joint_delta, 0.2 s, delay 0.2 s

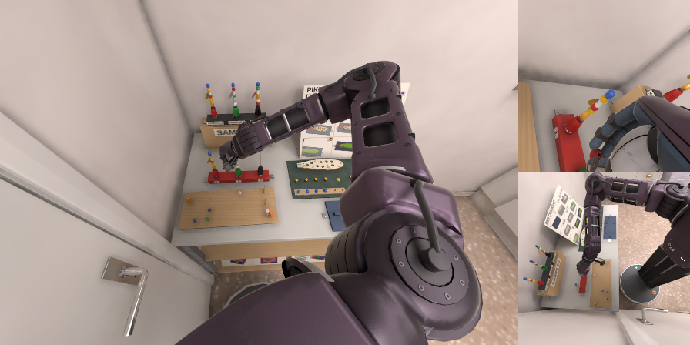R joints 94 55 -124 114 37 -44 77, 497 -187 161, 0 0 -100, 98 18 0, 6, tips 12 30 104, 20 48 105, 5 48 105, -8 34 52, -18 33 47. Torso joints 807. Base. Head -34 54. Camera 112 -44 669, 49 -33 -81, -56 -83 0

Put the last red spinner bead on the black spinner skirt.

R564644495482654559257494t500505498i499497499m500499500r500500500l500500500 T499 B500500500
